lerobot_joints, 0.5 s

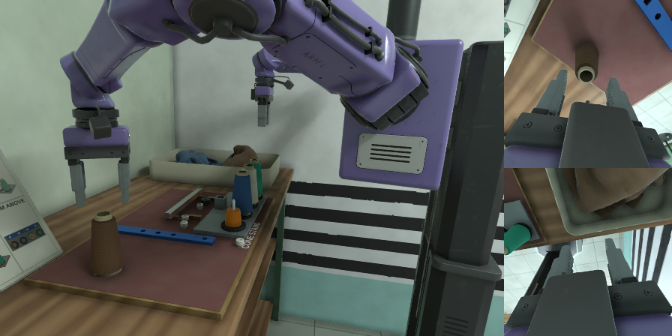R joints 135 66 54 111 -37 -109 65, 457 -309 236, 0 0 -100, 18 -98 0, 50. L joints 134 62 37 100 -46 -89 4, 500 370 155, 0 0 -100, -76 -64 0, 60. Torso joints 736. Base. Camera 62 762 341, 37 -90 -23, -92 -38 3
{"right_j1.pos": 134.6, "right_j2.pos": 66.1, "right_j3.pos": 54.3, "right_j4.pos": 111.2, "right_j5.pos": -37.2, "right_j6.pos": -109.1, "right_j7.pos": 64.6, "right_grip.pos": 53, "left_j1.pos": 134.0, "left_j2.pos": 61.6, "left_j3.pos": 37.2, "left_j4.pos": 100.2, "left_j5.pos": -46.3, "left_j6.pos": -89.4, "left_j7.pos": 3.5, "left_grip.pos": 64, "t1.pos": 736.1, "forward.pos": 0.0, "left.pos": 0.0, "turn_left.pos": 0.0}

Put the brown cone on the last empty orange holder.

{"right_j1.pos": 134.6, "right_j2.pos": 66.1, "right_j3.pos": 54.3, "right_j4.pos": 111.2, "right_j5.pos": -37.2, "right_j6.pos": -109.1, "right_j7.pos": 64.6, "right_grip.pos": 53, "left_j1.pos": 126.5, "left_j2.pos": 61.6, "left_j3.pos": 38.0, "left_j4.pos": 99.3, "left_j5.pos": -52.4, "left_j6.pos": -82.1, "left_j7.pos": 1.2, "left_grip.pos": 64, "t1.pos": 736.0, "forward.pos": 0.0, "left.pos": 0.0, "turn_left.pos": 0.0}
